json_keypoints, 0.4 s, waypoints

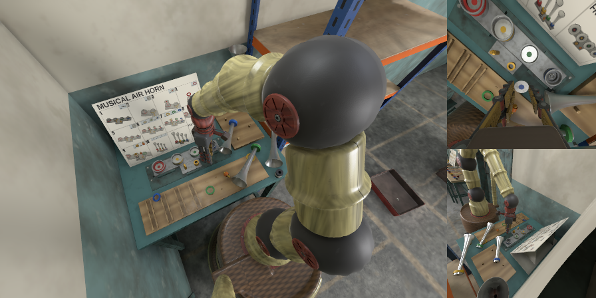R 409 76 80, -9 1 -100, 74 -66 -8, 34. Camera 37 166 774, 47 -20 -86, -39 -92 0
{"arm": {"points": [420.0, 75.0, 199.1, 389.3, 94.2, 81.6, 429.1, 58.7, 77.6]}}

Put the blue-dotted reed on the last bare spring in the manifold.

{"arm": {"points": [482.9, 41.4, 204.0, 458.0, 65.5, 86.3, 478.6, 18.5, 83.5]}}
